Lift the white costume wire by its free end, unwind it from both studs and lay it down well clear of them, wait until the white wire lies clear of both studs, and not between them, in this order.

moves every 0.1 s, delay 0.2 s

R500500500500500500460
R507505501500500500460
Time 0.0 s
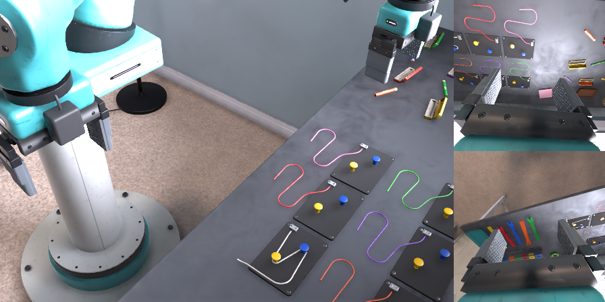C543 R450602352501600500570499571094 L569610419501600500570499571094

R519513502500499500460
R530521503500498500460
R535524503500498500460
R538527504500498500466
R539528504500498500500
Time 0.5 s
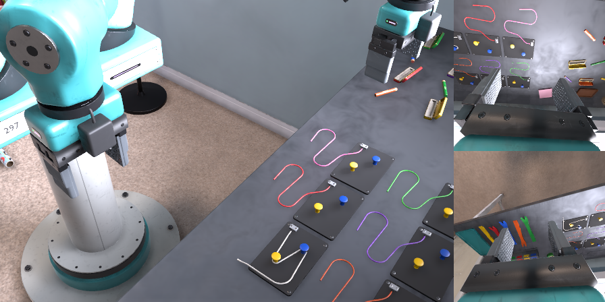C543 R461610353500600501568499573055 L569610419501600500570499571094

R538528504500498500500
R537528504
R536529504499498500500
R537531504
R535531503500498499500
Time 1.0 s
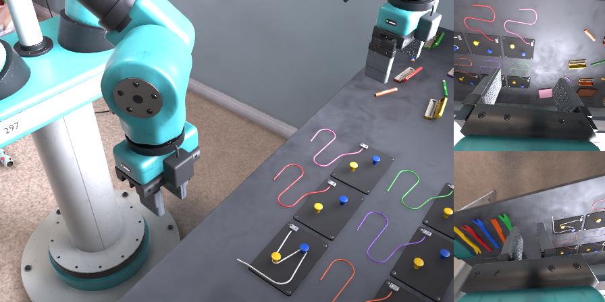C543 R480624355500600501566500575030 L569610419501600500570499571094

R533533503500498499500
R530536503500498500500
R527538502500498500500
R522537502500498500500
R516532502499498500500
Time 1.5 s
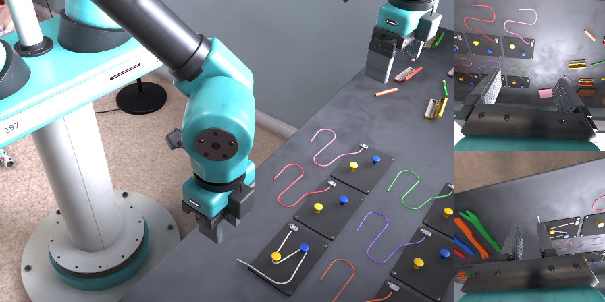C543 R498642357500600500563500577030 L569610419501600500570499571094

R509522501
R503510500500499499500
hold
hold
R500501500
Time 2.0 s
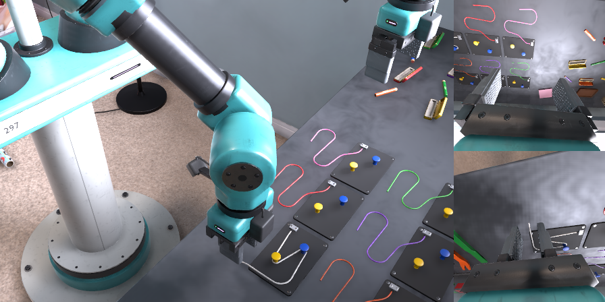C543 R504654358500600500561500579030 L569610419501600500570499571094

R499509500500501500500
R498517500500502500500
R498517500
R499512501
R500508501
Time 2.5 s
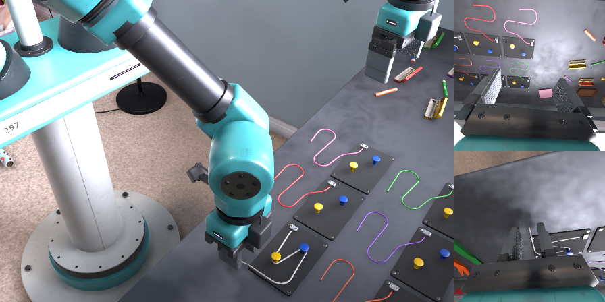C543 R503659357500600500563500578030 L569610419501600500570499571094

R500505500
hold
hold
R501499500500500500470
hold
R500500500
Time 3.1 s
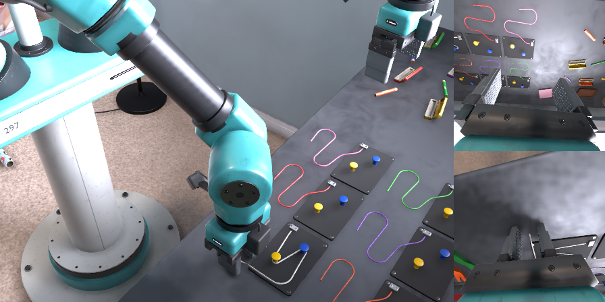C543 R503662358500600500563500578030 L569610419501600500570499571094

hold
hold
hold
hold
hold
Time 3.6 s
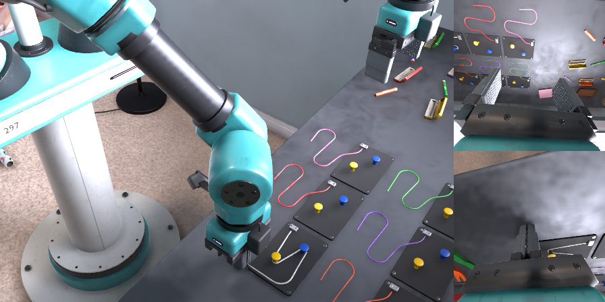C543 R503662358500600500563500578001 L569610419501600500570499571094

R501491498499498499500
R503481494499495498500
R509476480498490496500
R516477465497486495500
R525481461497484494500
R534487465497483493500
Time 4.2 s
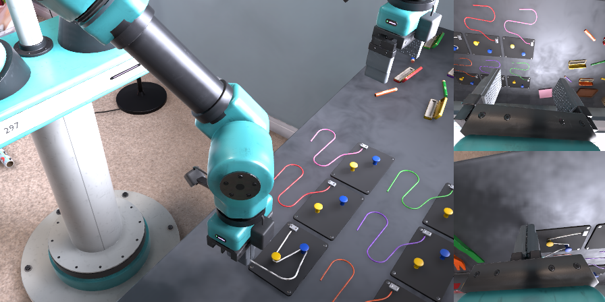C543 R505655354503600498556499583001 L569610419501600500570499571094

R545493477497484492500
R552497490497485491500
R554501506496486491500
R551502517495486492500
R546502530496485492500
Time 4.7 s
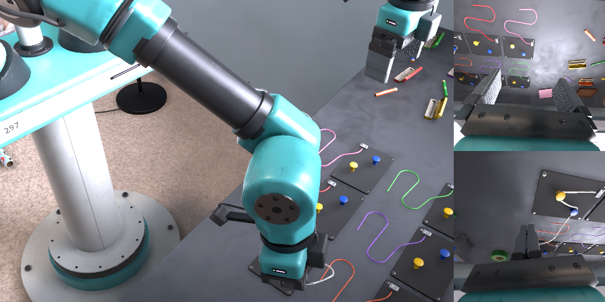C543 R526649339518598496529498596000 L569610419501600500570499571094

R539501539496484491500
R528498547497483492500
R515495552498483494500
R502492554499482495500
R494491550500483497500
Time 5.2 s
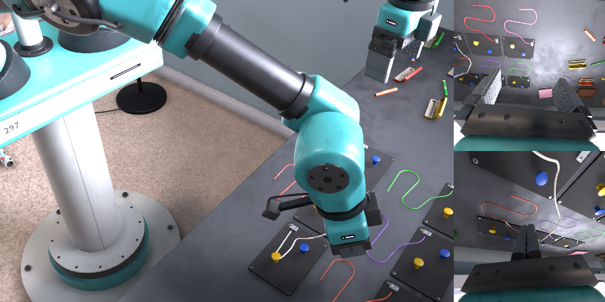C543 R548649356533594497500503600000 L569610419501600500570499571094

R494494532501489498500
R497498510
hold
hold
hold
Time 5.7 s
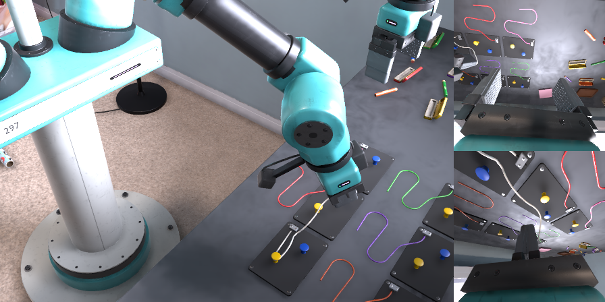C543 R547646375539592504478505597000 L569610419501600500570499571094

hold
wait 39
R491480500499497500500
R482460498499495500500
R481452488500495500500
R484459477500497502500
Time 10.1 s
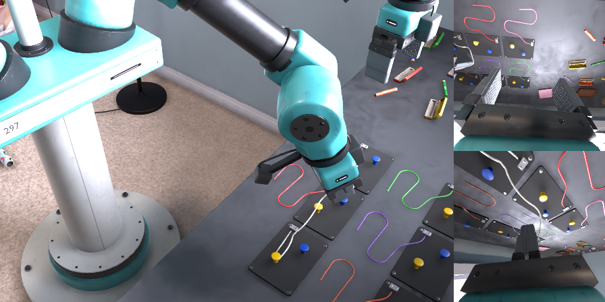C543 R544640375539592505475505597000 L569610419501600500570499571094

R489467464500500504500
R493477456500502505500
R491488450500505506500
R488494449499507506500
R482500449499508505500
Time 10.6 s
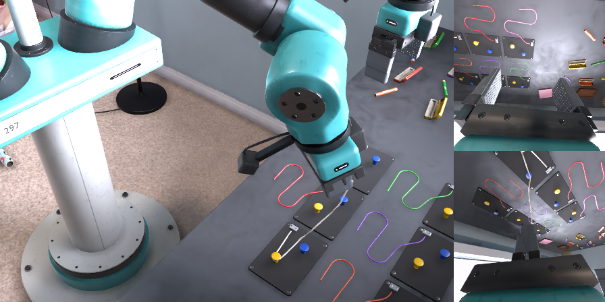C543 R538622358533594505474504596000 L569610419501600500570499571094

R476503452499509505500
R470506456499510505500
R464508461499511505500
R458510469499512505500
R454510478499512506500
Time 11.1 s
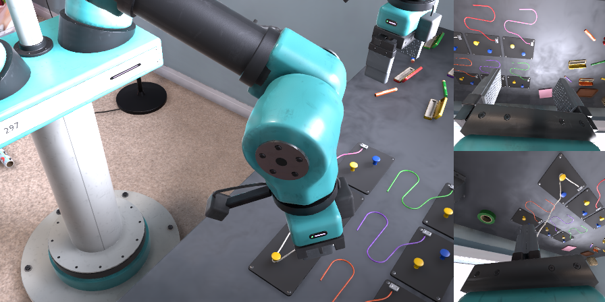C543 R525623332524597499490503599000 L569610419501600500570499571094

R450510488500512506500
R448512496501513506500
R449513504501513506500
R450514511502513505500
R452515518502513505500
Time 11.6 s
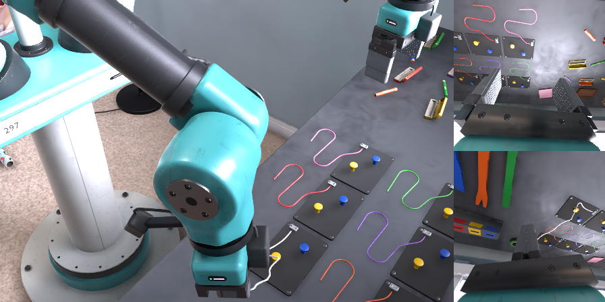C543 R496630325512599495515503599000 L569610419501600500570499571094

R454516523502512505500
R459517527503512504500
R460519531503513504500
R466520536502513503500
R471520539502513502500
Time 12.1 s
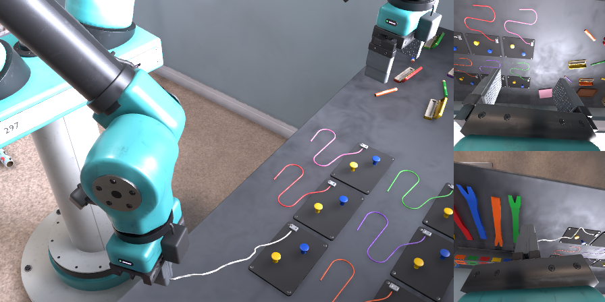C543 R474638336504600498536501593000 L569610419501600500570499571094

R476521541502513502500
R480521544501513501500
R484521545500514500500
R487521546500514500500
R490521545500513500500
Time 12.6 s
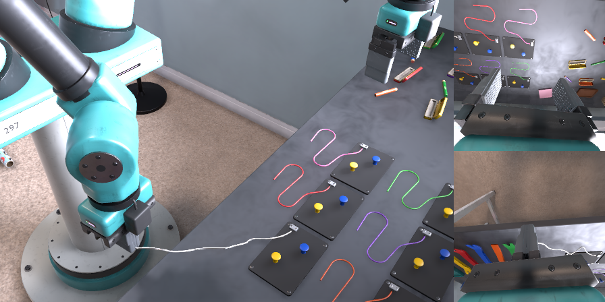C543 R460650358500600500558500582000 L569610419501600500570499571094

R492520541500512500500
R494513528500508499500
R498505512
hold
hold
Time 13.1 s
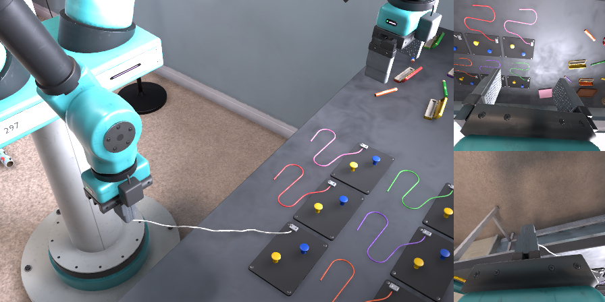C543 R455658378500600499573500568000 L569610419501600500570499571094

hold
hold
hold
R509501493501513500500
R518501485500527500500
R523501481500534500500
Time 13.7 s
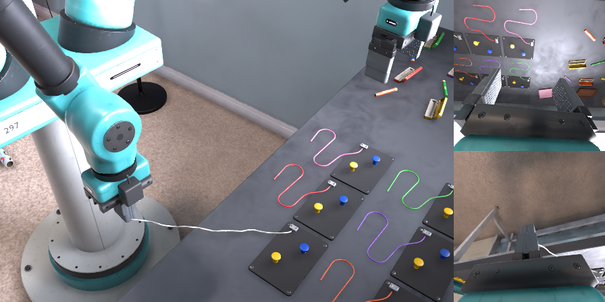C543 R455658378500600500573500569000 L569610419501600500570499571094

R525500480500537500500
R527501480500539500500
R527502479500539500500
R524504481500535500500
R522505483499531500500
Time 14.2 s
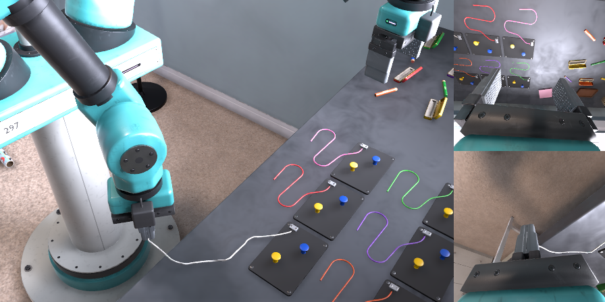C543 R468659368500600500599500513000 L569610419501600500570499571094

R517506486499524500500
R512504490499517500500
R506502495500509500500
hold
hold
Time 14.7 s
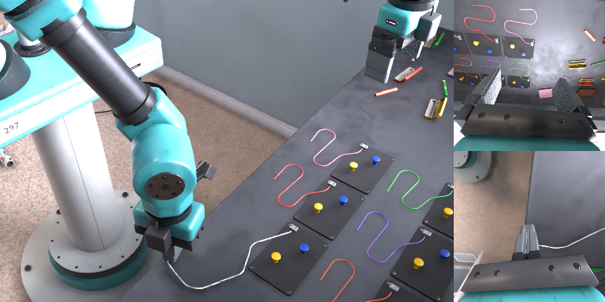C543 R478662360500600500592500462000 L569610419501600500570499571094

hold
R500501500499500500522
hold
hold
hold
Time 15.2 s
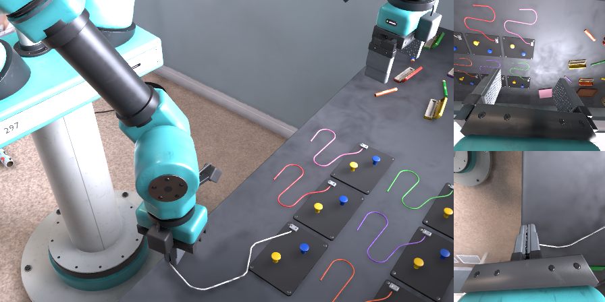C543 R479662360500600500591500459006 L569610419501600500570499571094

hold
hold
R500492500
R500478500
R498463502501496500500
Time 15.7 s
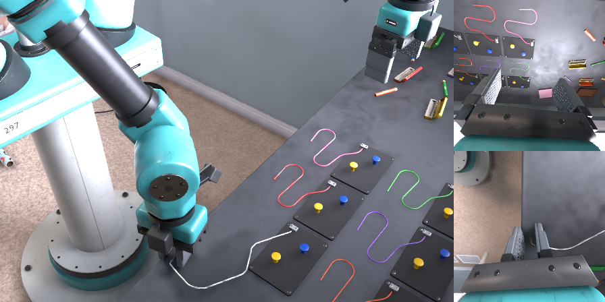C543 R479662360500600500591500459022 L569610419501600500570499571094

R493453506501488500500
R487450511500483500500
R479453517500482500500
R480465516500485501500
R490484508
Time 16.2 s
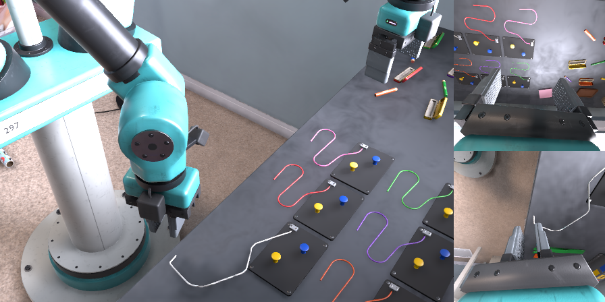C543 R476642362500600500596499473022 L569610419501600500570499571094

hold
hold
hold
hold
hold
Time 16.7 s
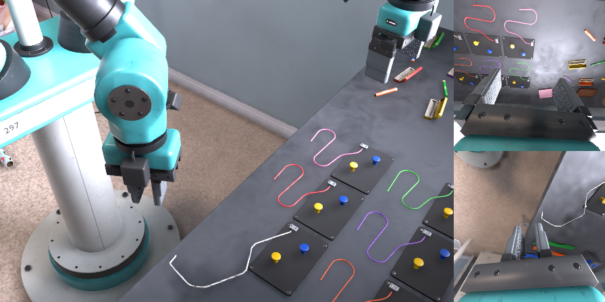C543 R470633366500600500599500486022 L569610419501600500570499571094

hold
hold
hold
hold
hold
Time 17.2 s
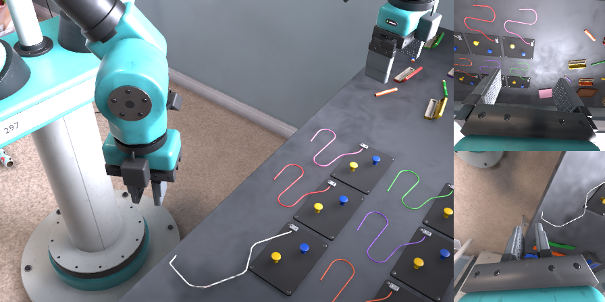C543 R470633366500600500599500486022 L569610419501600500570499571094

hold
hold
hold
hold
hold
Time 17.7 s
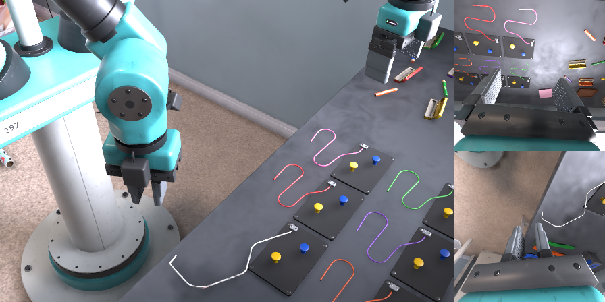C543 R470633366500600500599500486022 L569610419501600500570499571094

hold
hold
hold
hold
hold
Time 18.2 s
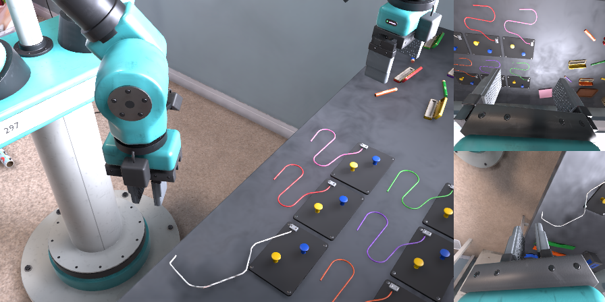C543 R470633366500600500599500486022 L569610419501600500570499571094

hold
hold
hold
hold
hold
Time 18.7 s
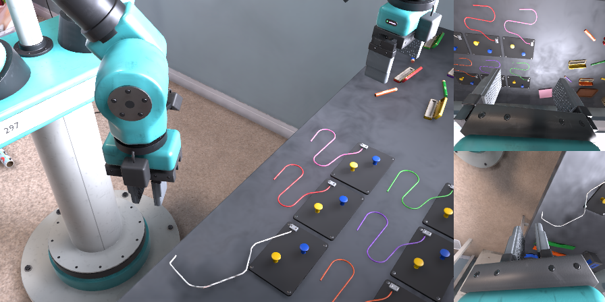C543 R470633366500600500599500486022 L569610419501600500570499571094

hold
hold
hold
hold
hold
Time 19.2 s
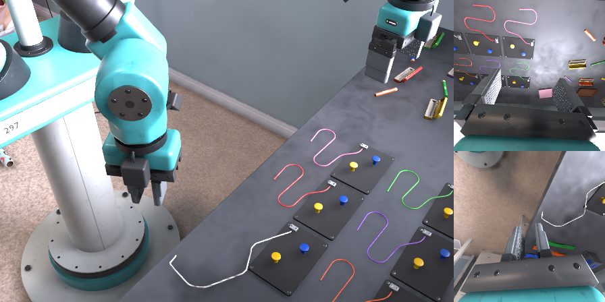C543 R470633366500600500599500486022 L569610419501600500570499571094

done
